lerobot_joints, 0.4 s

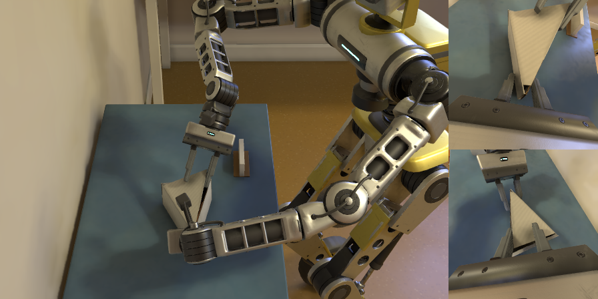R joints 81 31 -97 107 -135 45 27, 500 26 853, 52 52 -68, 84 -47 28, 36. L joints 61 20 -49 39 -81 91 -97, 549 123 787, -20 -73 -66, -96 27 0, 34. Torso joints 330. Base. Camera 870 1052 1835, -30 -71 -63, -92 39 0
{"right_j1.pos": 81.2, "right_j2.pos": 30.5, "right_j3.pos": -96.7, "right_j4.pos": 107.0, "right_j5.pos": -134.6, "right_j6.pos": 44.6, "right_j7.pos": 26.6, "right_grip.pos": 33, "left_j1.pos": 61.2, "left_j2.pos": 20.1, "left_j3.pos": -49.3, "left_j4.pos": 38.9, "left_j5.pos": -80.7, "left_j6.pos": 91.0, "left_j7.pos": -96.6, "left_grip.pos": 30, "t1.pos": 330.2, "forward.pos": 0.0, "left.pos": 0.0, "turn_left.pos": 0.0}

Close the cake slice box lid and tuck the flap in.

{"right_j1.pos": 78.8, "right_j2.pos": 31.6, "right_j3.pos": -95.3, "right_j4.pos": 107.3, "right_j5.pos": -134.9, "right_j6.pos": 42.2, "right_j7.pos": 29.1, "right_grip.pos": 31, "left_j1.pos": 61.3, "left_j2.pos": 20.0, "left_j3.pos": -49.3, "left_j4.pos": 38.8, "left_j5.pos": -80.7, "left_j6.pos": 90.9, "left_j7.pos": -96.6, "left_grip.pos": 25, "t1.pos": 330.0, "forward.pos": -0.1, "left.pos": 0.0, "turn_left.pos": 0.0}
